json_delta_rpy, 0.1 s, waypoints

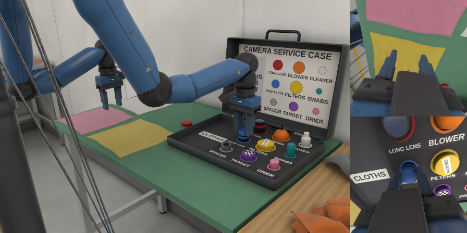R 544 -308 63, 0 1 -100, 0 -100 -1, 35. L 336 180 104, 0 0 -100, 100 0 0, 51. Base. Camera -256 -894 498, 61 71 -36, 74 -67 -6

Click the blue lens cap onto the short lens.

{"right": {"position": {"x": -0.1, "y": 0.5, "z": -4.4}, "rotation": {"roll": -0.5, "pitch": -0.1, "yaw": -0.1}, "grip": 0.00}, "left": {"position": {"x": 0.8, "y": -0.5, "z": -0.5}, "rotation": {"roll": 0.0, "pitch": -0.1, "yaw": -0.7}}}
